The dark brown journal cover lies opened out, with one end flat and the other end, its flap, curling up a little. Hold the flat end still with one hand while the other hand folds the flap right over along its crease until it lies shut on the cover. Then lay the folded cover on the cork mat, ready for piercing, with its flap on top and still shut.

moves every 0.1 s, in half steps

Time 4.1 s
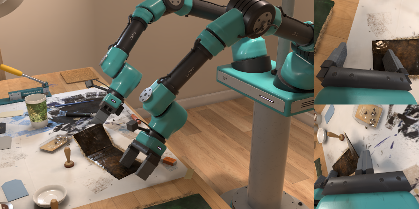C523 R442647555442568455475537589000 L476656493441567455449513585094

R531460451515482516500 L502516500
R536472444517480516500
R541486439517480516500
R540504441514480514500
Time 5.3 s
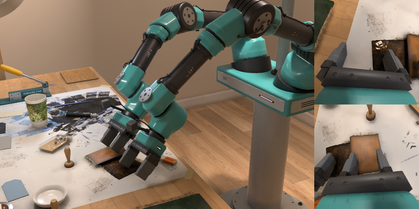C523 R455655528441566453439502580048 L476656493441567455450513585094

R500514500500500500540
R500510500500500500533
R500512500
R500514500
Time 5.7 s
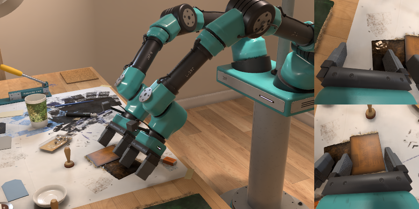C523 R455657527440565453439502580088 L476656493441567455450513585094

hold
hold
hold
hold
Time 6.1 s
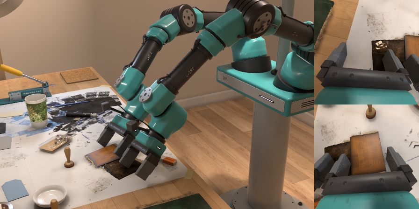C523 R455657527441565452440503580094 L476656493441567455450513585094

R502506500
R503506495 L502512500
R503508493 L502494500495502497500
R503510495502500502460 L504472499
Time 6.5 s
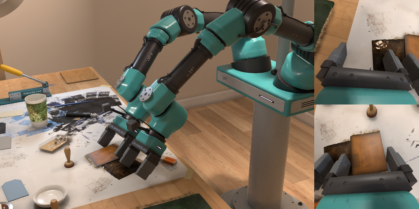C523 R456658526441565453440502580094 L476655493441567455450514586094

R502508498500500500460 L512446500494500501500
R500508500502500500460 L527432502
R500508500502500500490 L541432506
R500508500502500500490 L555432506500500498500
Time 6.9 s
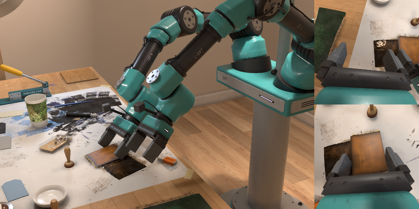C523 R456658526441565453440502580088 L481643493440565453450515585094

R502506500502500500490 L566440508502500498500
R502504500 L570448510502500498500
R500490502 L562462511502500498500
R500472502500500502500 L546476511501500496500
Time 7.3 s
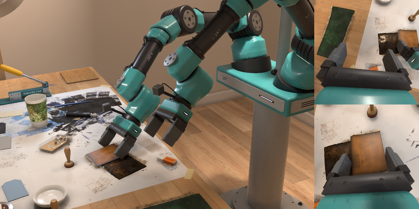C523 R456656526441566454440502580088 L496631496442567454450516585094

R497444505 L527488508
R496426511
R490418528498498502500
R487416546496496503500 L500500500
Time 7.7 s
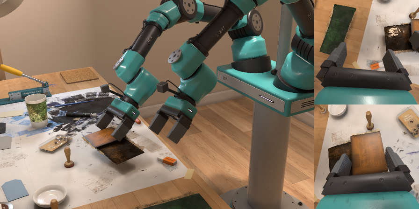C523 R455640531440564452439501579088 L498630496442567454451516585094

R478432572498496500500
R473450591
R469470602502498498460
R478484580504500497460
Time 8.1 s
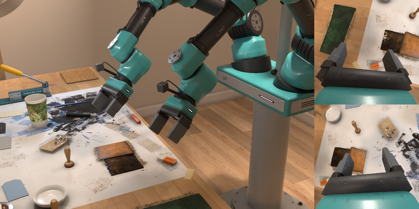C523 R449631550441564451437502578070 L498630496442567454451516585094

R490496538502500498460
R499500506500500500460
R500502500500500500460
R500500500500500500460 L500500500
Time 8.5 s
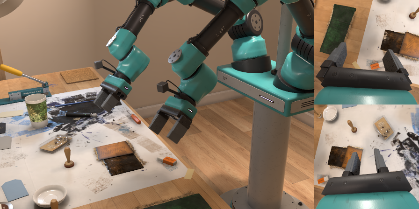C523 R448630553441565451437502578034 L498630496442567454451516585094

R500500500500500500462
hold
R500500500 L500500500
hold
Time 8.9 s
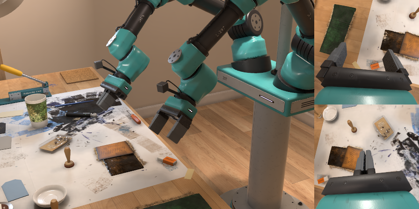C523 R448630553441565451437502578002 L498630496442567454451516585094

R500500500500500500540
R505502493500502500540
R511504482500506498540
R520508469502512498540
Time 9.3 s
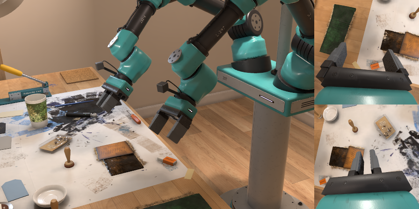C523 R450631550440565453440502580024 L498630496442567454451516585094

R524512460502516498540
R530516455502518498540
R528518455502518498540
R528526457502518498540
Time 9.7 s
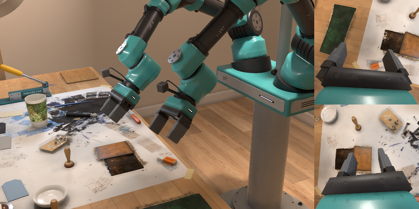C523 R455634542436567461450502586055 L498630496442567454451516585094

R526532460502518498539
R521536466502518498500
R515540478502516498500
R510538486500512498500
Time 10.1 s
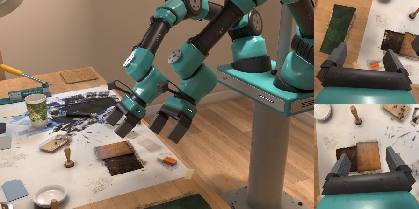C523 R460643534433569472463502593094 L498630496442567454451516585094

R505530493500510498500
R502520498
R500508500500502500500
hold
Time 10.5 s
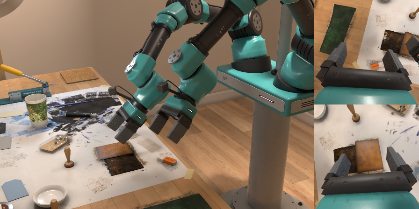C523 R460646534432569474466502594094 L498630496442567454451516585094

hold
R500506500
R502534498502502500500
R503560495502502498500
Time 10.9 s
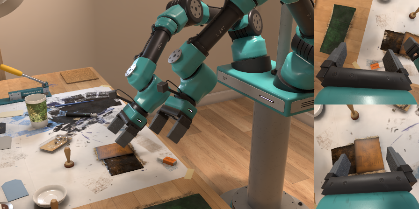C523 R461651533432569475467501594094 L498630496442567454451516585094

R504556497
R500534500
R500516498
R502510498
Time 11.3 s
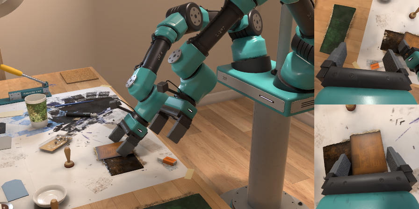C523 R461658533433570475467502594094 L498630496442567454451516585094

R502506498
hold
R500506500502500500494
hold
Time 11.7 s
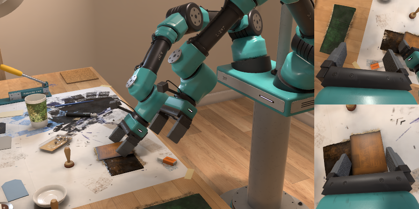C523 R461658533433570475467502594089 L498630496442567454451516585094

R500506500502500500494
hold
R500506500502500500494
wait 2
R502490500
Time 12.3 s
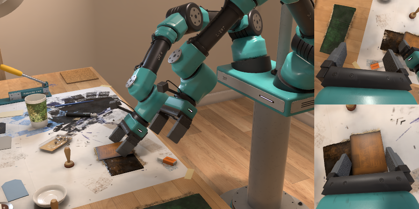C523 R461658533433570475467502594088 L498630496442567454451516585094

R500472502
R499444504
R496428511498498502500
R490418526497494505500
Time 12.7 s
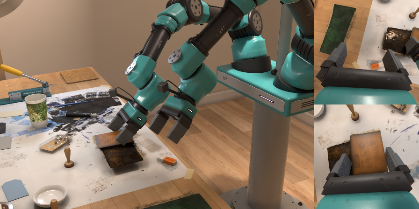C523 R460645534432569474466502594088 L498630496442567454451516585094

R484416545497492505500
R476430568498492502500
R471450587500492502500
R466468598502494500500
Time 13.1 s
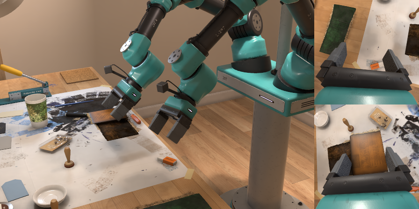C523 R455632550432567469460502592088 L498630496442567454451516585094

R467478602502494498500
R467486602502496498500
R465488606502496498500
R465492604
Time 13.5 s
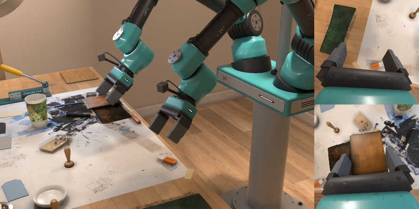C523 R448629573435568468457501590088 L498630496442567454451516585094

R465494602500498498500
R465496604500498498500
R467498602500498498500
R465498604498500498500
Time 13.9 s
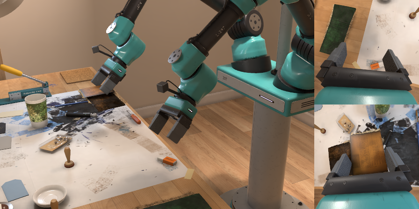C523 R440628596436569466455503589088 L498630496442567454451516585094

R465498602
R465498604500500498500
R467500604500500498500
R465500606498502498500
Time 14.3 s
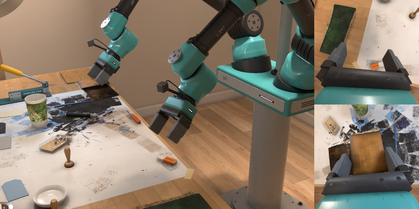C523 R433628619437569465456504590088 L498630496442567454451516585094

R465500604
R465502604498502500500
R463502607498502500500
R465502604498502500500
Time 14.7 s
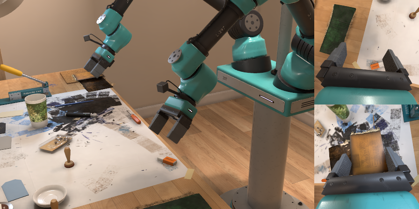C523 R426628638436569465457506590088 L498630496442567454451516585094

R465502606
R465504604500504500500
R465504602500504502500
R465504606500504502500
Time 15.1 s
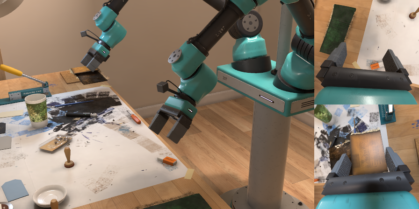C523 R419629662435568466458506591088 L498630496442567454451516585094

R467504604
R465504604500502502500
R465506604502504502500
R463506607
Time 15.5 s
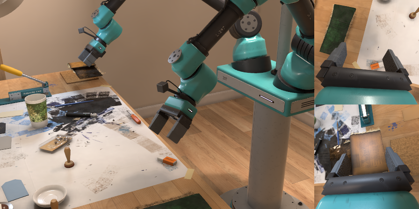C523 R410630687433567468460505592088 L498630496442567454451516585094

R465508604502502502500
R466508600502502502500
R469510592502504502500
R477510574504502501500
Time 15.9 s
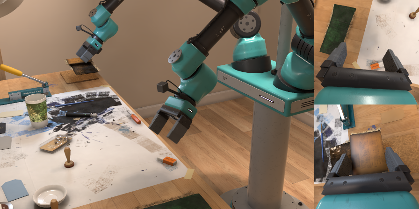C523 R403632708432567470462503592088 L498630496442567454451516585094

R482510555
R490504528
R498502510500502500500
R500498500
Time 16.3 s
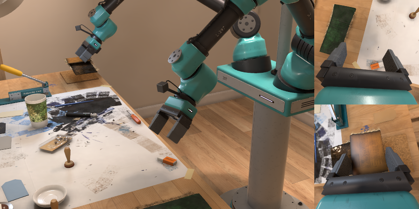C523 R402633713432567471462502593088 L498630496442567454451516585094

hold
R498500502
R491502524
R483506547
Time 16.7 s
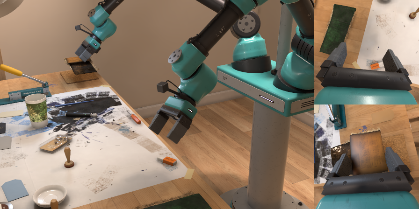C523 R400633717432567471462502593088 L498630496442567454451516585094

R475510564
R472516573
R473526577
R474534571502500500500
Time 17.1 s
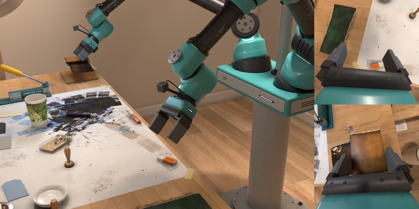C523 R395638733432567471462502593088 L498630496442567454451516585094

R480552556
R488566538502500498500
R493568519
R497556507502500498500
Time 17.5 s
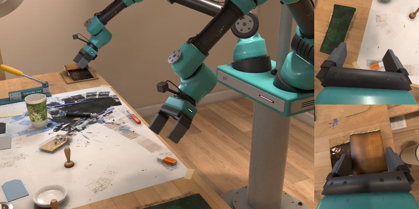C523 R392651740433569471462502592088 L498630496442567454451516585094

R500542500
R500528498
R500516500
R500510500
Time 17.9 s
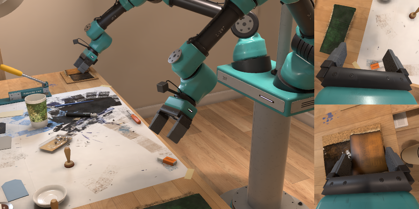C523 R392656739434569471462502592089 L498630496442567454451516585094

hold
hold
R500510500502500500510
hold
hold
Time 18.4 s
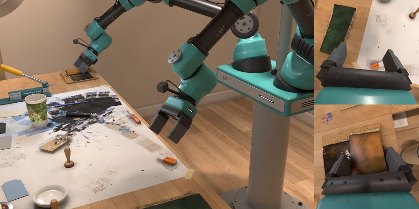C523 R392656740434569471462502592094 L498630496442567454451516585094

hold
R502502498
R504486497
R510462502
R520436509500500502500
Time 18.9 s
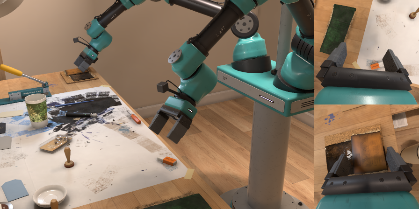C523 R393652740434569471462502592094 L498630496442567454450516585094

R535424515
R552420523
R558430526502500498500
R550452523
